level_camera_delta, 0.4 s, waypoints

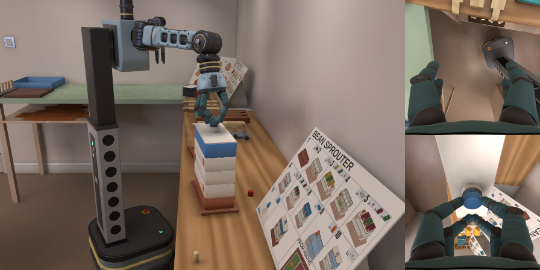R 40 276 949, 12 96 -26, 98 -7 19, 24, tips 18 -20 130, 19 21 130, -19 4 130, -19 -6 130. L -258 241 2108, 0 100 0, 17 0 -99, 112, tips 19 66 131, 19 -66 131, -19 -66 131, -19 66 131. Base. Camera 543, 0 32 95, 100 -1 0

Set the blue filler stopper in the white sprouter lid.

R500509501500500500485t500518493i500472487m500474483r500524484 L500500500500500500500i500500500m500500500 B500500500
